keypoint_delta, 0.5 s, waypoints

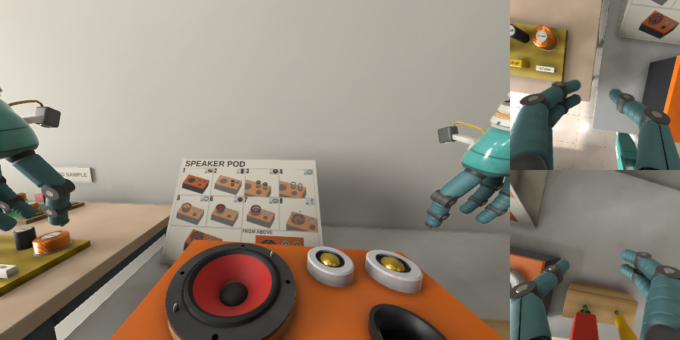R 339 118 271, 2 93 37, 98 -9 18, 72, tips 0 -45 145, 12 44 146, -12 44 146. L -297 94 218, -3 95 30, 100 4 -1, 40, tips 0 29 146, 12 -28 147, -12 -28 147. Base. Camera 293, 0 15 99, 100 0 0

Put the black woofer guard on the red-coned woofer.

R553512486513494533523505463t500500500i500500500m500500500 L500499500504501500495501500t500499500i500500500m500500500 B500500500
